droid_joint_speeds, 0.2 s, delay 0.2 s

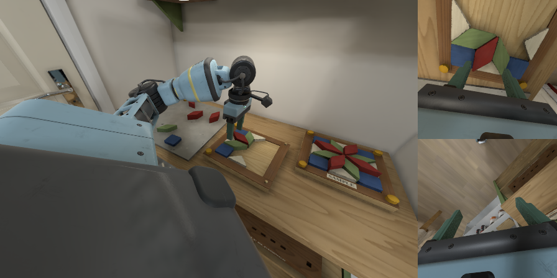R joints 158 35 -86 108 -56 102 -102, 412 -132 1061, 0 0 -100, 0 100 0, 110. L joints 95 79 -44 113 -88 107 -26, 431 444 890, 1 0 -100, -85 -53 -1, 64. Torso joints 290. Base. Head 68 39. Camera 182 79 1202, 29 72 -63, 93 -37 0

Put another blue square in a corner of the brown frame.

[0.00, 0.00, 0.00, 0.00, 0.00, 0.00, 0.00, 0.00, -0.14, 1.02, -0.23, 0.37, 0.36, -0.64, -0.31, 0.42, 0.000, 0.000, 0.000, 0.00, 0.00, 0.00]
